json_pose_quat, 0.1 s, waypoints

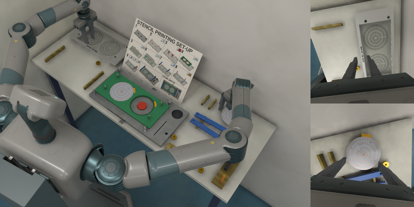R 685 -508 31, 0 0 -100, -52 -86 0, 128. L 762 378 110, 0 1 -100, 98 -19 0, 38. Base. Camera -203 -545 1339, 50 26 -83, 46 -89 0
{"right": {"position": [0.685, -0.508, 0.031], "rotation": [0.002, -0.963, 0.269, -0.002], "gripper": 0.128}, "left": {"position": [0.762, 0.378, 0.110], "rotation": [0.004, -0.772, -0.636, -0.001], "gripper": 0.038}, "base": [0.000, 0.000, 0.000]}

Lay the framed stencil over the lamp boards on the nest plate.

{"right": {"position": [0.694, -0.514, 0.031]}, "left": {"position": [0.762, 0.379, 0.110]}}
